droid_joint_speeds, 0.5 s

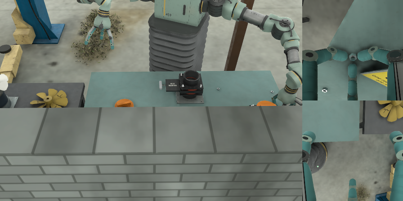R joints 84 65 -66 131 -145 128 -69, 431 -321 1074, 33 -9 -94, -9 -99 6, 142, tips 0 -82 147, 71 41 147, -71 41 147. L joints 68 85 -90 65 -106 82 -45, 337 699 865, 0 0 -100, 100 -2 0, 22, tips 0 19 132, 16 -10 132, -17 -10 133. Torso joints 398. Base. Camera 1504 475 1979, -62 -28 -73, -41 91 -1

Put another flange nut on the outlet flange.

[0.00, 0.00, 0.00, 0.00, 0.00, 0.00, 0.00, 0.00, 0.000, 0.000, 0.000, 0.000, 0.000, 0.000, 0.000, 0.000, 0.000, -0.01, 0.00, 0.00, -0.01, 0.01, -0.01, -0.01, 0.90, 0.000, -0.007, 0.000, -0.008, 0.004, 0.000, 0.008, 0.006, -0.001, 0.000, 0.000, 0.000, 0.000]
